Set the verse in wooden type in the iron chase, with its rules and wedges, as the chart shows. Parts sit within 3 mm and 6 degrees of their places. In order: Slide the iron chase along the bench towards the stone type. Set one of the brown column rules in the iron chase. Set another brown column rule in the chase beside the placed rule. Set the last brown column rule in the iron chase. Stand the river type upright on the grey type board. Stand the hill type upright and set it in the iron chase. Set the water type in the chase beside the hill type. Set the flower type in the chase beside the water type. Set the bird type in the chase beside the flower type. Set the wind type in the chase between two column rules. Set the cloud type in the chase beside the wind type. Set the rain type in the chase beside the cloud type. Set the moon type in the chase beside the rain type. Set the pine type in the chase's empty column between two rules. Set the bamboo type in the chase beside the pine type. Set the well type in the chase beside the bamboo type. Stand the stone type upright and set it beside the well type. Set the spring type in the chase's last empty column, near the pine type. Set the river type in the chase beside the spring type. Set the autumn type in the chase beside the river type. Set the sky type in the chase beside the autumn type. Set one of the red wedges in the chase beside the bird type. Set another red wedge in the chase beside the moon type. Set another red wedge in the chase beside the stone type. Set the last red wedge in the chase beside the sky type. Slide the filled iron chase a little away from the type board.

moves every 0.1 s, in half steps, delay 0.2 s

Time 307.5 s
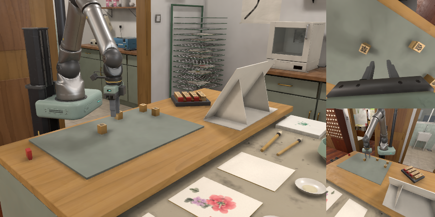C518 R453602534500600500515500599035e413483589

R419500417498468502500
R419500417500470502500
R419502415500470500500
R419500415498468500500
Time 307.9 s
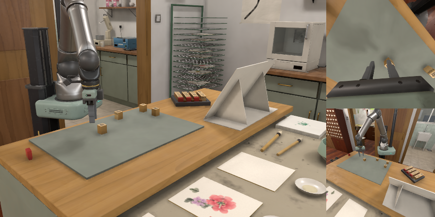C518 R434602516500600500490500600035e406485579

R419500415498468500500
R419500417500468500500
R417500415500470500500
R421500417498470500500
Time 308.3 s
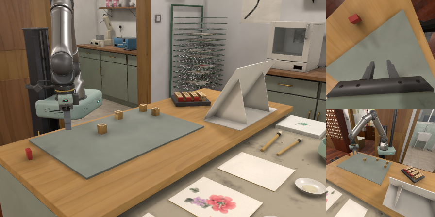C518 R415602497500600500467500594035e398490568

R430502428498472502500
R441506441500478502500
R463512461500486500500
R484516481
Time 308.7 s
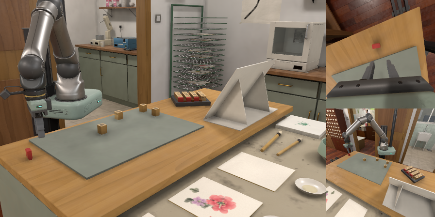C518 R398603479500600500446500584035e390498557

R495512494498498500500
R498508498
hold
hold
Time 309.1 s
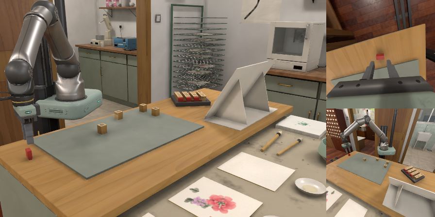C518 R392605474500600500440500580035e387502552

hold
R500516498500500500507
R500534498
R500540498
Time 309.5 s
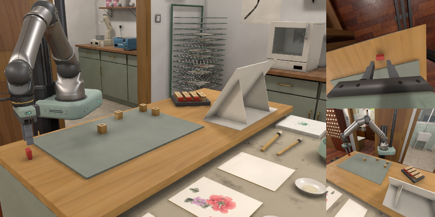C518 R392606474500600500440500580035e387502552

R500536500
R500522500
R500506500
R500500500
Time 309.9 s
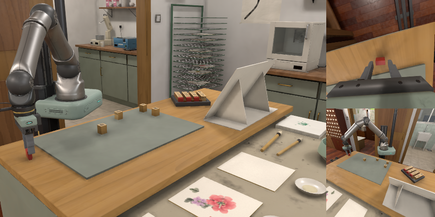C518 R392614474500600500440500580042e387505549

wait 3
R500500500500500500460
R500500500500500500460
R500500500500500500460
hold
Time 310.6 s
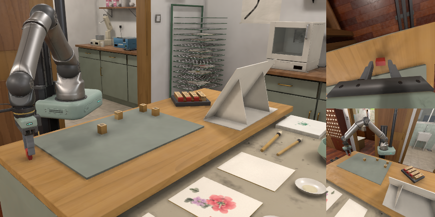C518 R392615473500600500440500580040e387506549

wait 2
R500482500
R500460500
R500436500
R502426504
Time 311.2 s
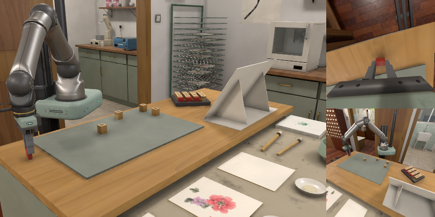C518 R392613473500600500440500580027e387505549

R513438513500506500500
R528460526500510500500
R550482548502516500500
R567494566502524500500
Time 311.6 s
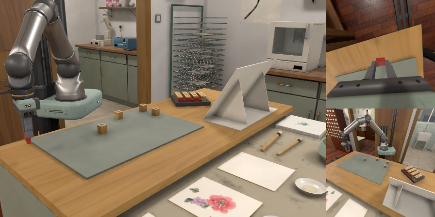C518 R393599475500600499442501581027e387499555

R578500575500528500500
R581502579500530500500
R583500581500530500500
R585500582502528500500
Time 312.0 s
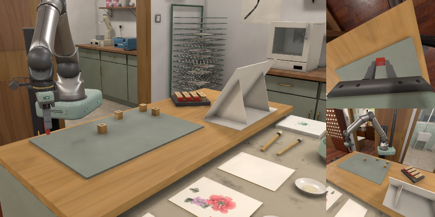C518 R407597488500600500456500590027e394491565

R583500581502528500500
R583500581500530500500
R583500581500530500500
R583500581502530500500
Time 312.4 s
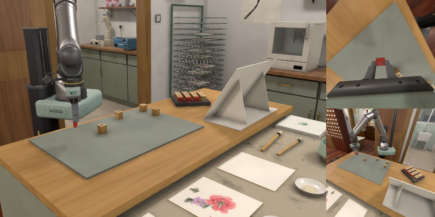C518 R426597506500600500478500597027e402486576

R585500582500530498500
R583500581500530498500
R583498581502530500500
R583500581502530500500
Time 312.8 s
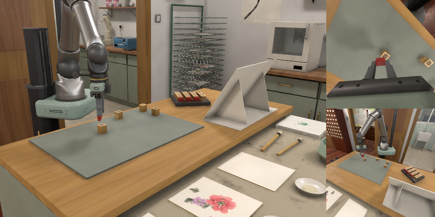C518 R446597524500600499501501600027e408483586

R583500583500530500500
R583500581500530500500
R585500582500530498500
R583500581500530498500
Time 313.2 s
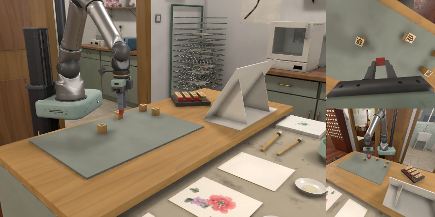C518 R464596542500600500524500597027e415482593

R583500581500530500500
R583500581502530500500
R583500581502530500500
R583500581500530498500
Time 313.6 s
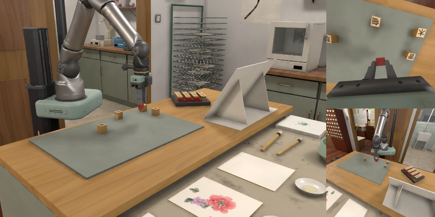C518 R484596560500600499546501589027e423484600

R585500582500530498500
R585500582500530500500
R583500581500530500500
R583500581500530498500
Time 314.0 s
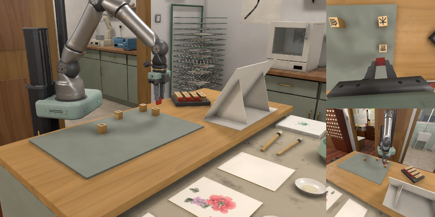C518 R503596578500600500565500576027e433488606

R583500579500530498500
R583502579500530500500
R583500581500530500500
R583500583500530498500
